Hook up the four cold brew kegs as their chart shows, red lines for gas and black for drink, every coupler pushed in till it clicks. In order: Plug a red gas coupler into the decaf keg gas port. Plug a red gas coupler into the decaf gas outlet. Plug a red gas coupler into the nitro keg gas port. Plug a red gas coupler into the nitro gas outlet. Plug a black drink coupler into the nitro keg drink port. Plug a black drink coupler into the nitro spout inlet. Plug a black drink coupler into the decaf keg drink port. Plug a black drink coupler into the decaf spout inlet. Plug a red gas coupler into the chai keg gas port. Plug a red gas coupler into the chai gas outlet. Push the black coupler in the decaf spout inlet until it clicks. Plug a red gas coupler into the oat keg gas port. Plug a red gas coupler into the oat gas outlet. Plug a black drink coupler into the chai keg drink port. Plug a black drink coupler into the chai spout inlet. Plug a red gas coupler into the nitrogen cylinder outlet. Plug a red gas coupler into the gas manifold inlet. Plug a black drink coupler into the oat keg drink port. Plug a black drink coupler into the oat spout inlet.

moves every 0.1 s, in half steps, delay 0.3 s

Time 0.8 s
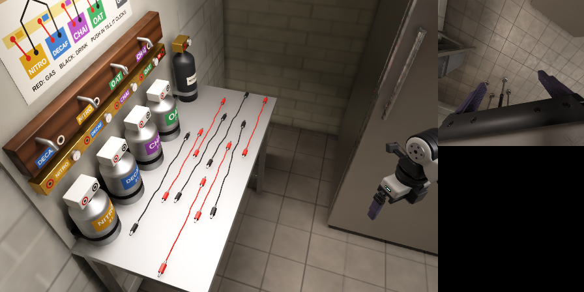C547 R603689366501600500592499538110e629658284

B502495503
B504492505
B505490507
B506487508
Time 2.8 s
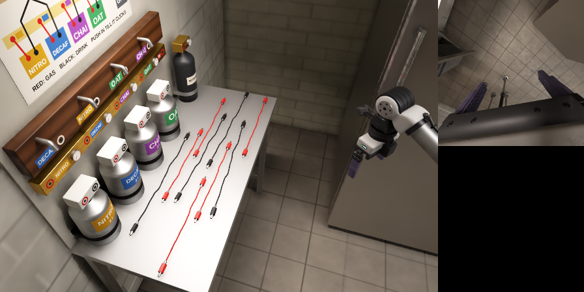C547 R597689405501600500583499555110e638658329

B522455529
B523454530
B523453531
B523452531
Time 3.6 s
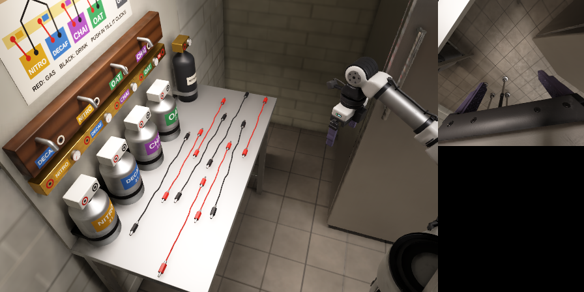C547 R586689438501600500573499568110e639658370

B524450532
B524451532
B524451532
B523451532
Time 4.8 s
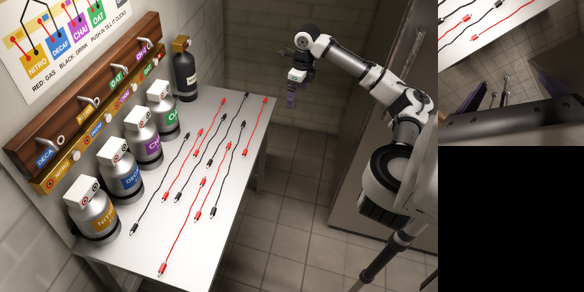C547 R558689486501600500553499585110e627658434

B519460526
B518462525
B517463523
B516465522
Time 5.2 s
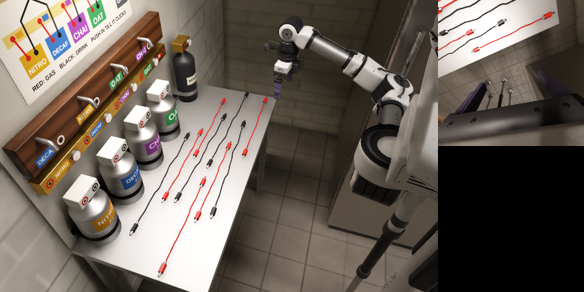C547 R548689498501600500547499588110e620658451

B515467521
B515469520
B514471518
B513473517
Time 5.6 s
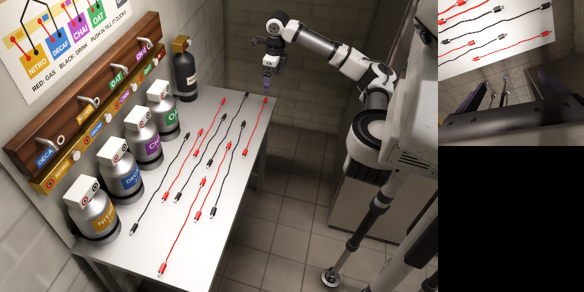C547 R539689508501600500541499591110e614658466

B511476516
B510478515
B509481513
B508483511
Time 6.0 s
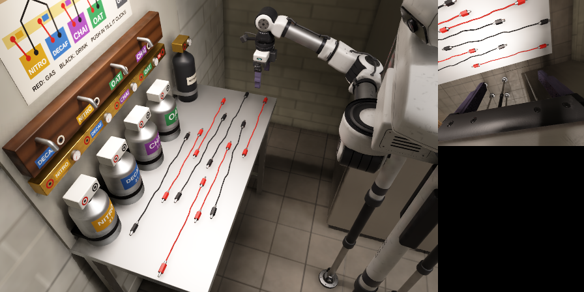C547 R531689515501600500536499593110e608658477

B507485509
B505488507
B504490506
B503493504
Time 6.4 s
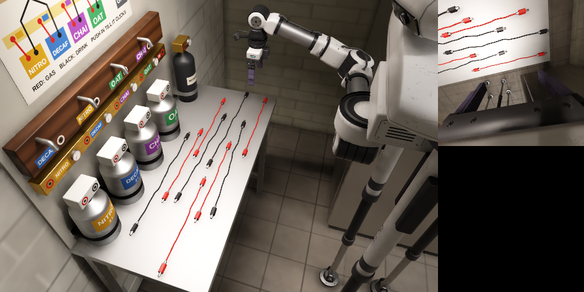C547 R526689519501600500533499594110e604658483

B502496503
hold
hold
hold
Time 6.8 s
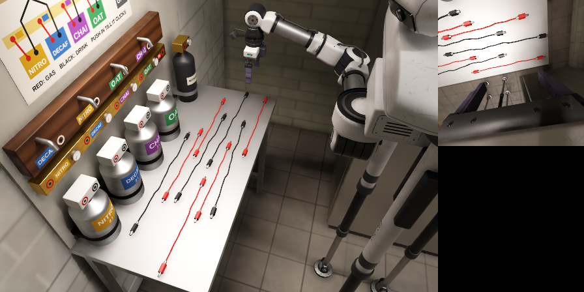C547 R524689521501600500532499595110e603658486

hold
hold
hold
R498500499
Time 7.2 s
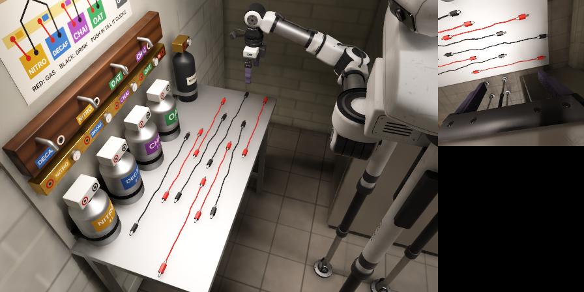C547 R524689521501600500532499595110e603658486

R494502498500500503500
R491504496499498504500e494514501
R486506495499498504500e496522499
R483506493501498506500e493526500
R480508493501498508500e490530500
R477508491500498510500e491534499
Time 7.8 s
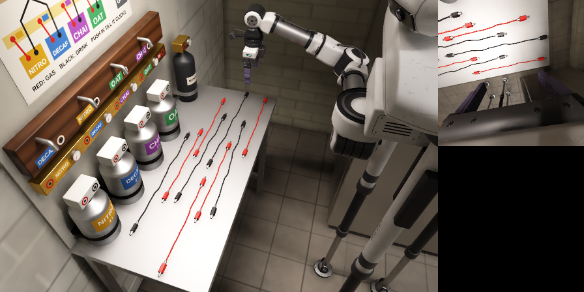C547 R522689520499600500532500595110e602660486

R474510489499498512500e487540498
R472512488499498512500e485544497
R472514488500498514500e485552494
R469512488501500516500e481558492
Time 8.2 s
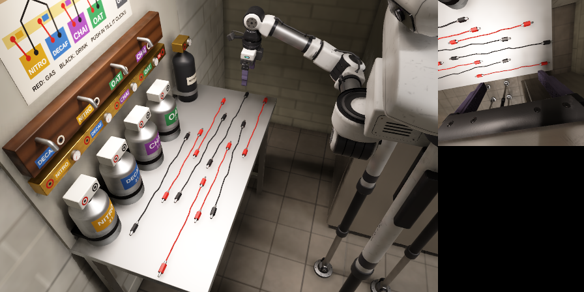C547 R518691519493600501530502595110e600667486

R469514485500500517500e481560489
R469516485498502516500e480562486
R470516486497504518500e478566482
R470516486499504519500e476570478
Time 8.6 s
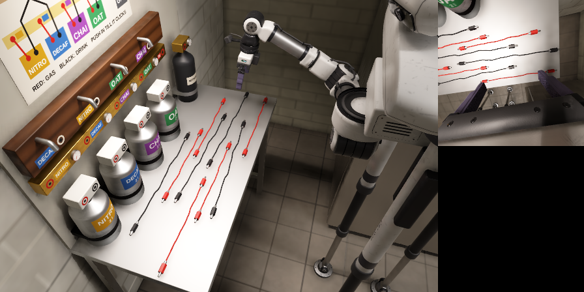C547 R512693516483599501529504595110e596678485

R473518486498506520500e475574473
R476518488498510520500e473576469
R479518492497514522500e469578464
R481512499498520523500e467580457
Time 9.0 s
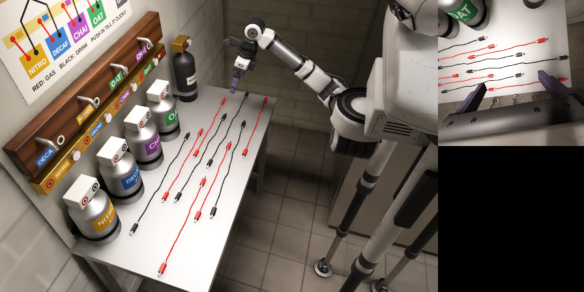C547 R506697514471596500531509595110e592691480

R488500514499532526500e460576452
R500478534503546527500e457564457
R513452558505560528500e454544468
R526424574506568529500e454522482
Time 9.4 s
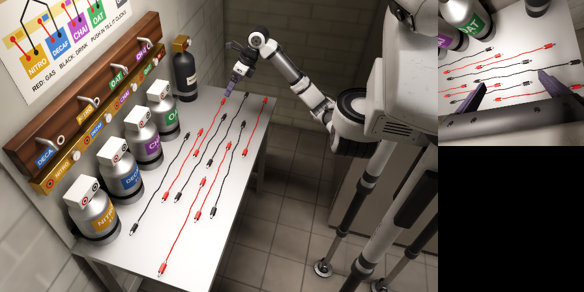C547 R502700512456590503539516591110e585707472

R541404585506576533500e453504494
R557390586505580538500e453494501
R571386584503582541500e451488504
R580390578499582546500e443484504
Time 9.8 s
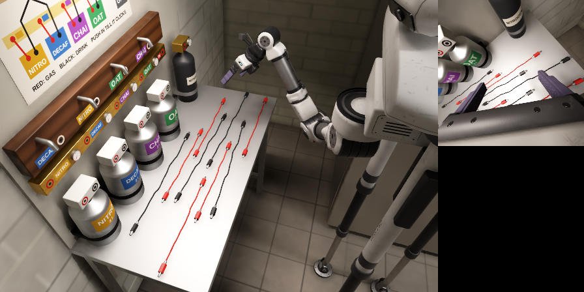C547 R506689524445580526569525568110e576712468

R582402568494582550500e436484501
R580416556493580551500e426486494
R567430544495572548500e416484487
R548442536502560538500e405482479
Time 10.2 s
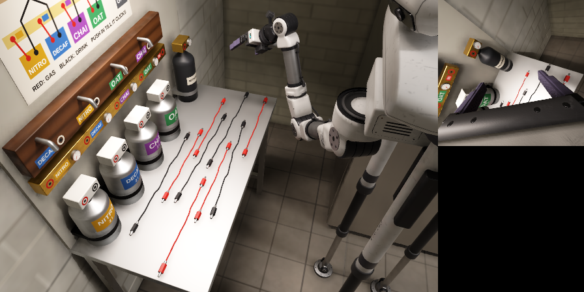C547 R520668540448564557584548523110e565710469

R528452527507546525500e399478473
R513460519512536511500e397472466
R509464511513530499500e396468461
R507474505511524491500e396464453
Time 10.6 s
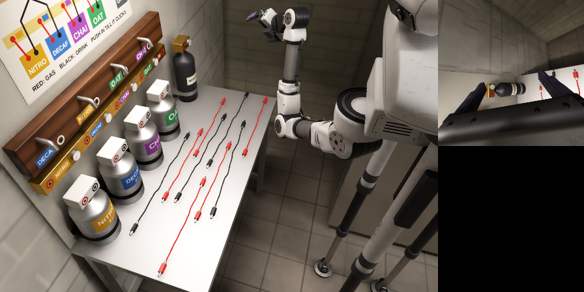C547 R532655549462551577568572486110e547706465

R506488499508522486500e399462446
R503504492504520481500e403462436
R500522486497516476500e407460427
R494536477491512471500e413460422
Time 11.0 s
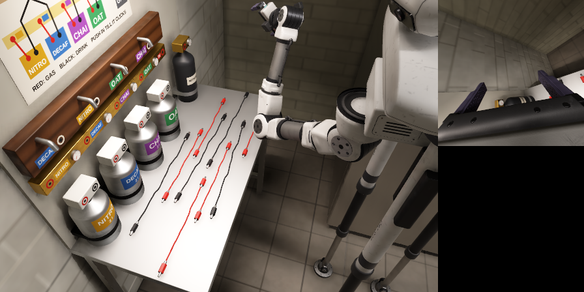C547 R534650551477546586565573479110e527700457

R490550469486510468500e421460415
R484562460481506465500e427462409
R477572452478502462500e436462406
R470576445475496463500e444464402
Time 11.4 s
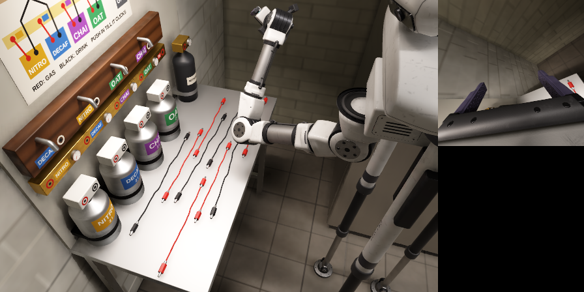C547 R534655547494551586574560469110e510692442

R462578436474492464500e452468398
R455578429473490469500e460472396
R445578425475490473500e473482400
R440574421478492479500e481486399
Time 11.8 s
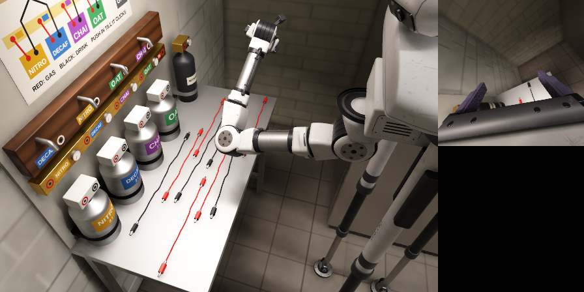C547 R530670538508563577586535462110e499686422

R440572419479492485500e489490401
R441568417481494492500e495492406
R441564417483496496500e502498411
R444560419485498497500e506500419
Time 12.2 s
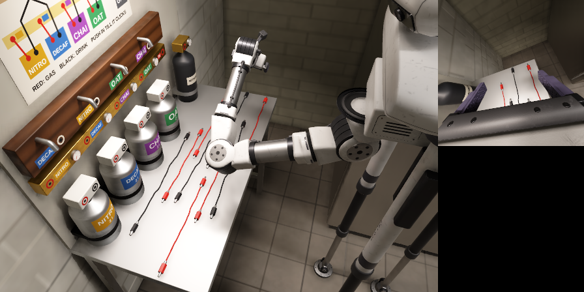C547 R520686522515573567592514464110e494683402

R450554421487500498500e511506422
R456550423490500498500e513502429
R463546427491502499500e516504433
R468540431491502499500e517504441
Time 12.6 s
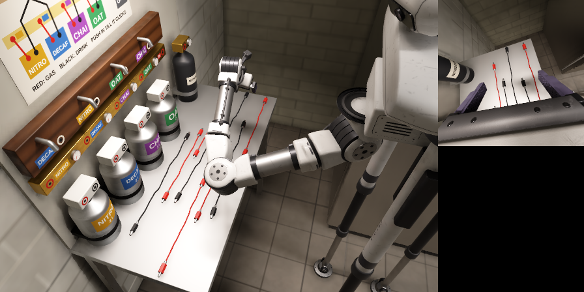C547 R508698506516579559594507466110e495684385

R475536438493502500500e518504447
R479532443494500498500e517502451
R482530448494500498500e517502455
R485524455e515504464
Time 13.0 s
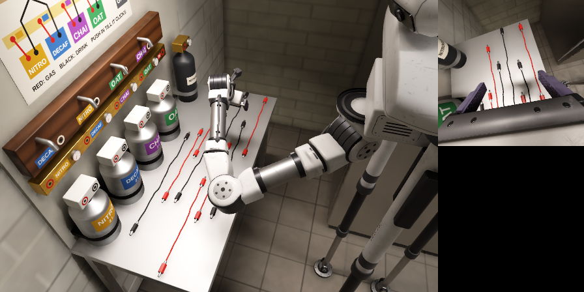C547 R501707492518582555593504465110e499685372

R490520461497502498500e515502469
R493518468497502498500e512502476
R494514474e509500480
R495510482
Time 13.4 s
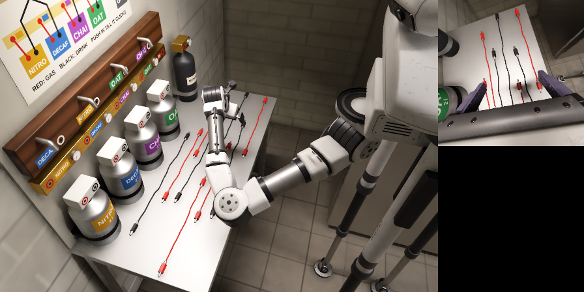C547 R498712482518583552593502464110e502686364

R498504489
R499502494498500499500
hold
hold
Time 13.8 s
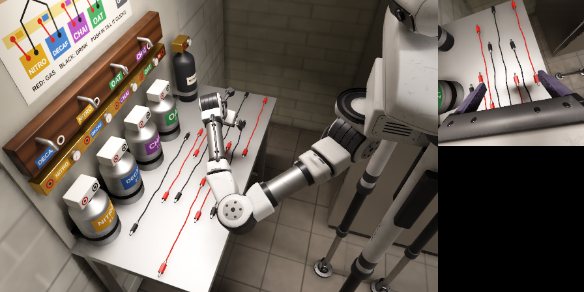C547 R497715477519584551593501464110e504686361

R500504500500500500475
R500522497500498500500
R497546493500496500460
R496568488500494500460
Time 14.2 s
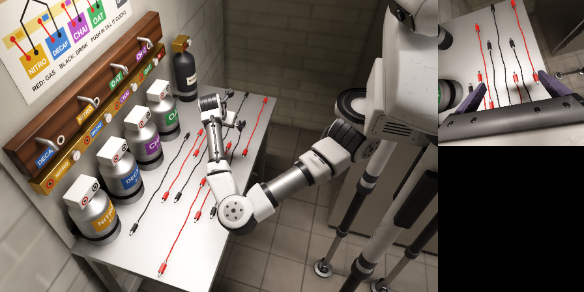C547 R497715477520584551593500464110e504686361

R496576488500494500460e528536481
R496568488500494500460e524528483
R497552490500494500462
R499528494
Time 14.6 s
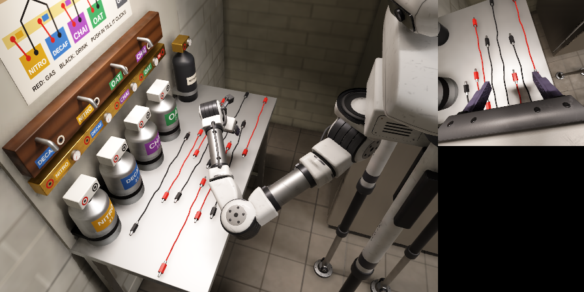C547 R496725475519584551594500466073e508692359

hold
R498500499
hold
hold
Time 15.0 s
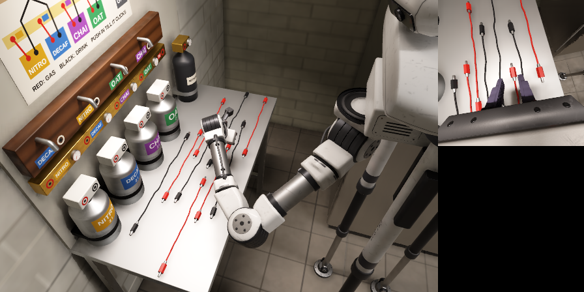C547 R496734474517584552595500469028e511695357

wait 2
R505520506
R510540514500502500500
R513552519
R512550518
R510542517
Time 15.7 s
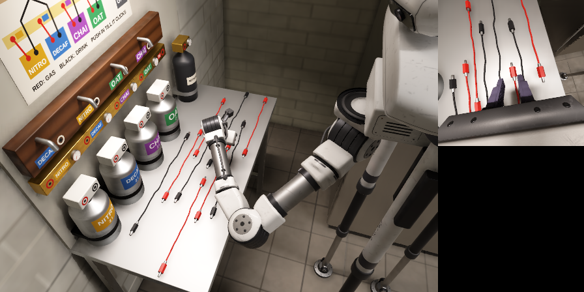C547 R497738475517584552595500469028e511697358

R507530517
R505516511
hold
hold
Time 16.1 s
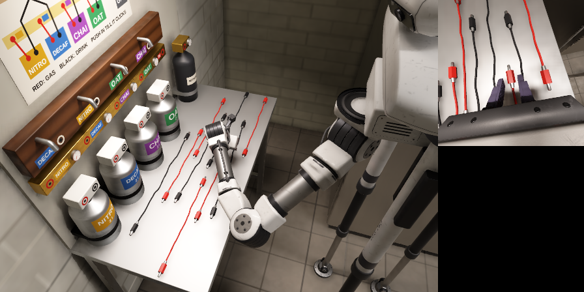C547 R499746479517584552595500468028e512701361

R500502500500502500472
hold
hold
hold
hold
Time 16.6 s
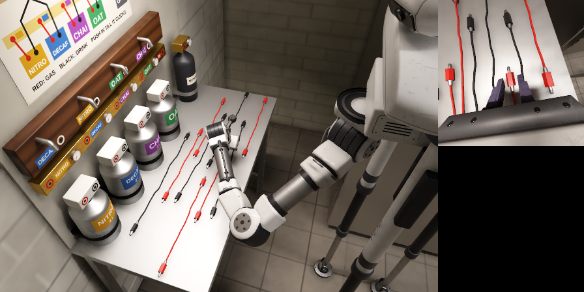C547 R499747479518584552595500468028e512702362

hold
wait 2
R498476503500494503500
R498448503500490503500e488478496
R487424494500482500500e486468488
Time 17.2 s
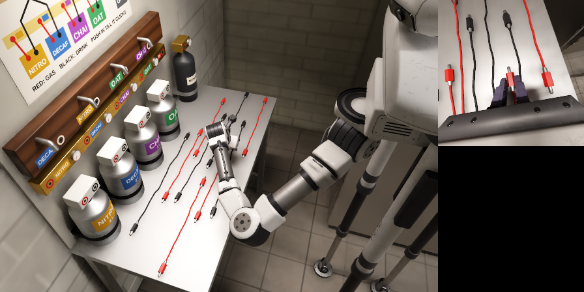C547 R499747479518584552595499468017e512702362

R474418482500474500500e491466479
R457422464501466498500
R446430452500462500500
R440434446500460500500
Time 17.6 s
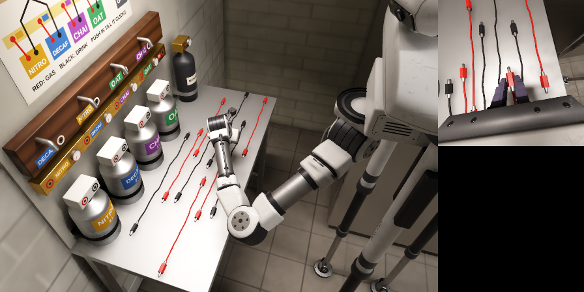C547 R496734478511584553598500479017e510697359

R439436447500460500500
R439438445500460500500e510470465
R435442442500460500500e510468465
R435446440500460500500e510468465
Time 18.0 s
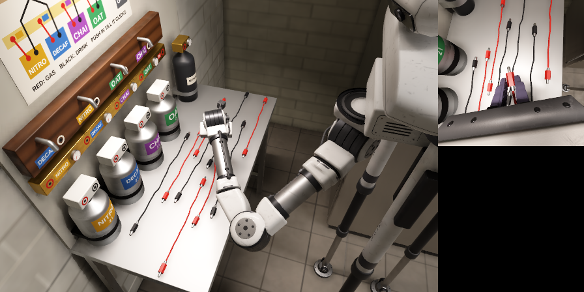C547 R485720468497584554600500506017e512692352

R436452438500460500500
R434458434500458500500
R432462433500458500500
R432464430500460500500
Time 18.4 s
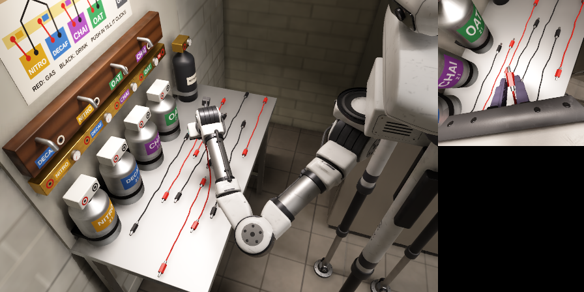C547 R473709456482584551594500533017e514686345

R432468430499460502500e509478480
R430470429499460502500e508472479
R430470429500460500500
R431470427500460500500
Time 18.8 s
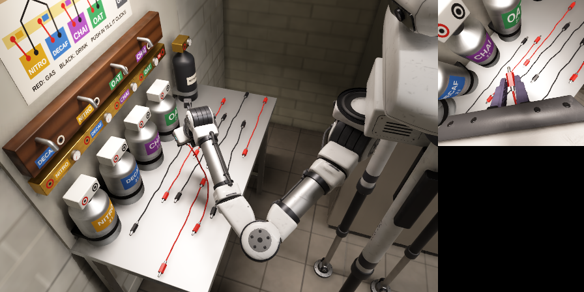C547 R459702442468584544581500558017e517682340

R432474430500460500500
R434478431499462502500e500480493
R436482435499464502500e499480494
R437486436502464501500e498482496
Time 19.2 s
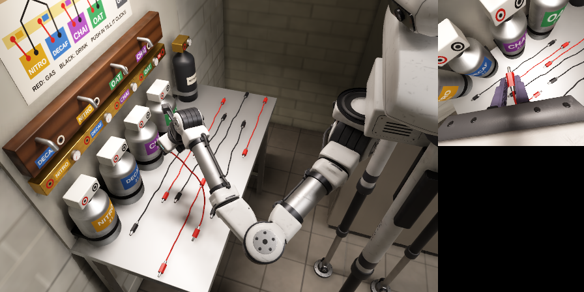C547 R445696427458584534562500578017e518678338

R439488440502466501500e492480501
R446492448500470500500
R456492459499476502500
R474496474499486502500
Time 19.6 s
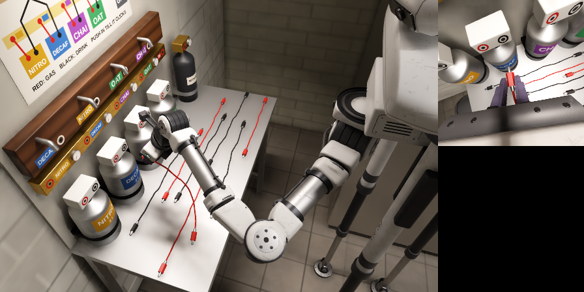C547 R433693415451584523541499591017e517674337

hold
hold
hold
hold
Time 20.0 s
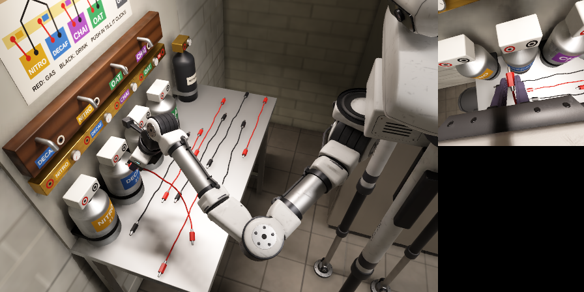C547 R427692409448584517531500595017e516673338

hold
hold
R488500511
R476500520500500497500
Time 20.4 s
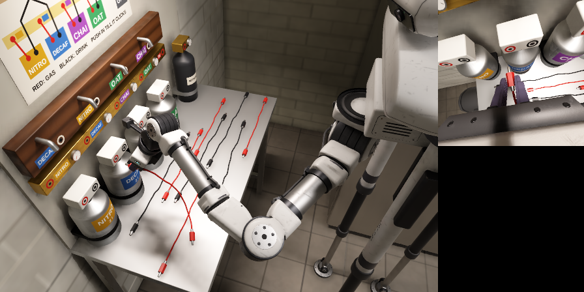C547 R427693409448584516531500595017e516673337

R470500525
R472500522498500499500
R477498515
R480498511
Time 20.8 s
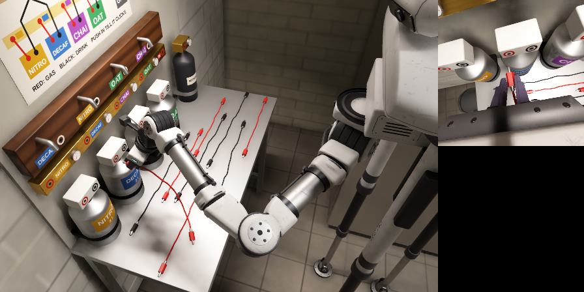C547 R423693412449584516531500595017e512672341

hold
R496500502
hold
hold
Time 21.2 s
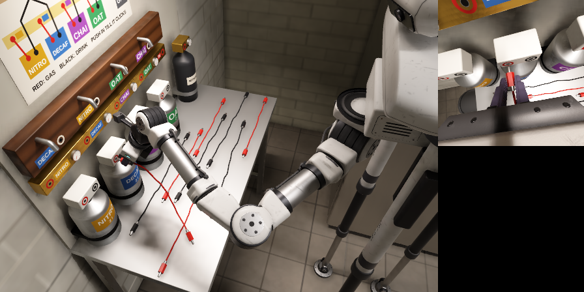C547 R419693414449585516531501595017e509671344

R494500501
R488500504
R481498506e490488510
R478498507
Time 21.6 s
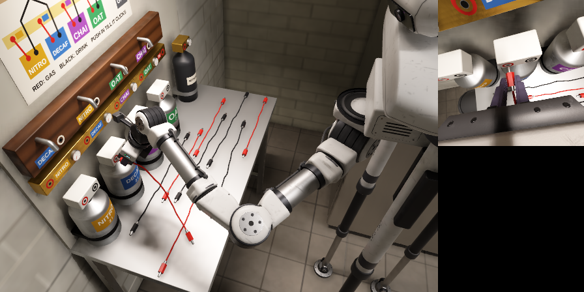C547 R419693414449584516531501595017e509671345

R478500507
R480500508
R481500506
R481500506
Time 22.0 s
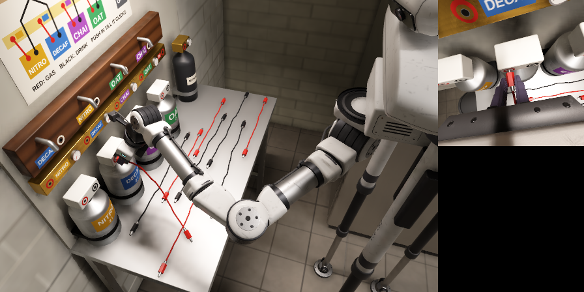C547 R416692415450585516531501595017e507669347

hold
R488500504
R496500502
R504500498
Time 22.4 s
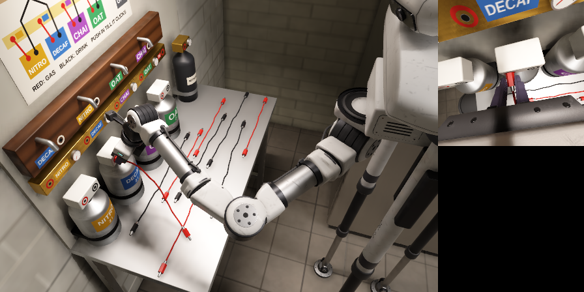C547 R415692416451586515531501595017e506669348

R506500499
hold
hold
hold
